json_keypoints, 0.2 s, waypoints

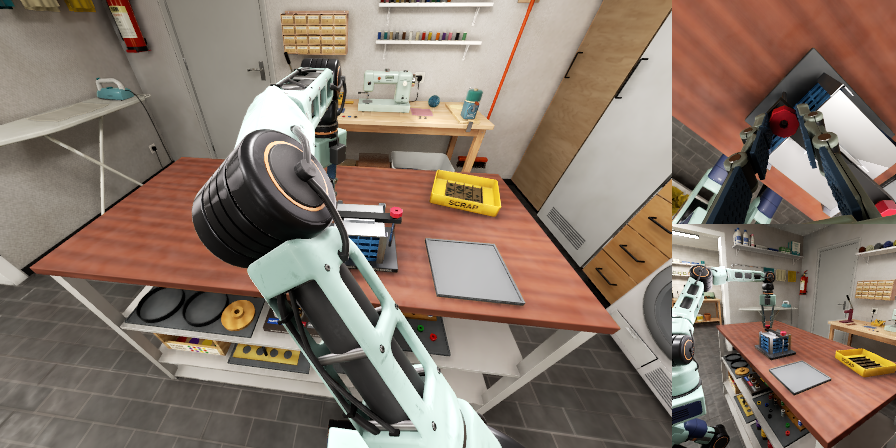R 520 228 152, 0 1 -100, 85 -52 0, 29. Base. Head 6 40. Camera 3 144 521, 76 8 -64, 11 -99 0
{"arm": {"points": [520.1, 227.1, 272.4, 499.5, 240.8, 152.4, 541.5, 214.9, 152.4]}, "base": [0.0, 0.0, 0.000], "head": [0.106, 0.699]}

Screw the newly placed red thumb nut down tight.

{"arm": {"points": [521.9, 227.3, 267.4, 508.0, 242.7, 147.6, 534.8, 213.2, 147.3]}, "head": [0.104, 0.698]}
